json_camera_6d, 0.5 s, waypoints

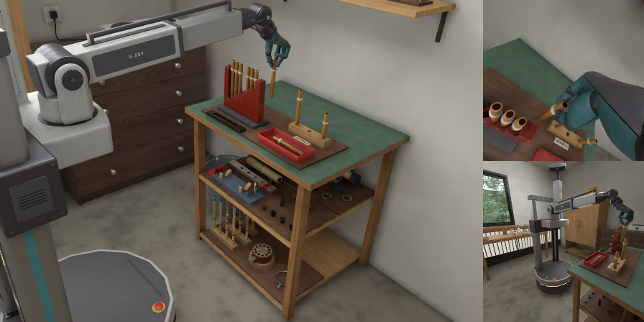R 127 -376 1715, -6 85 52, 77 -29 56, 7, tips 15 37 121, 24 60 122, 6 58 122, -8 29 70, -17 28 70. Base. Camera 828, 4 -86 -52
{"arm": {"position": [0.127, -0.376, 1.715], "rotation": [-0.632, -0.433, 0.643, 0.773, -0.293, 0.563], "gripper": 0.007, "thumb": [0.015, 0.037, 0.121], "index": [0.024, 0.060, 0.122], "middle": [0.006, 0.058, 0.122], "ring": [-0.008, 0.029, 0.070], "little": [-0.017, 0.028, 0.070]}, "base": [0.000, 0.000, 0.000]}

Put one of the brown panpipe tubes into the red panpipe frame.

{"arm": {"position": [0.045, -0.429, 1.781], "rotation": [-0.633, -0.436, 0.640, 0.772, -0.294, 0.564], "gripper": 0.000, "thumb": [0.017, 0.049, 0.116], "index": [0.022, 0.053, 0.120], "middle": [0.006, 0.053, 0.120], "ring": [-0.008, 0.029, 0.069], "little": [-0.014, 0.029, 0.071]}, "base": [0.000, 0.000, 0.000]}
